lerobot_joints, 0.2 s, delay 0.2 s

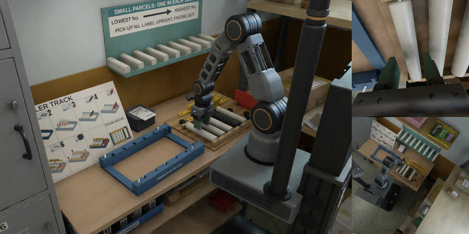R joints 13 27 127 0 26 -5, 403 -79 76, 0 0 -100, -12 -99 0, 44. Torso joints 484. Base. Camera -284 970 852, 54 -67 -51, -78 -63 1
{"j1.pos": 12.8, "j2.pos": 26.8, "j3.pos": 127.5, "j4.pos": -0.4, "j5.pos": 25.8, "j6.pos": -5.4, "grip.pos": 47, "t1.pos": 484.1, "forward.pos": 0.0, "left.pos": 0.0, "turn_left.pos": 0.0}

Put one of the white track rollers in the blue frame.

{"j1.pos": 12.9, "j2.pos": 28.8, "j3.pos": 127.1, "j4.pos": -0.4, "j5.pos": 24.2, "j6.pos": -5.6, "grip.pos": 47, "t1.pos": 484.1, "forward.pos": 0.0, "left.pos": 0.0, "turn_left.pos": 0.0}
